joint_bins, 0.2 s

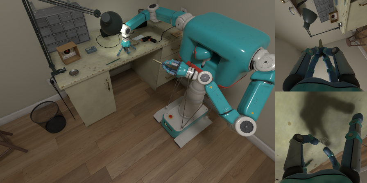R joints -3 86 -7 98 84 -78 -80, 334 -586 762, -1 0 -100, 4 100 0, 22, tips 0 -18 111, 91 0 113, 0 18 111, -90 0 114. L joints 46 31 -47 131 15 -39 66, 408 -54 1025, 48 -87 3, -36 -23 -91, 4, tips 0 8 122, 5 0 122, 0 -9 123, -5 0 123. Torso joints 355. Camera 881 372 1540, -37 -52 -77, -82 57 1

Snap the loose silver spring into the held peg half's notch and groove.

130 126 126 127 126 129 128 45 128 128 128 128 128 128 128 128 128 128 128 128 128 128 128 128 128 128 128 0 128 128 128 128 128 128 128 128 128 128 128 128 128
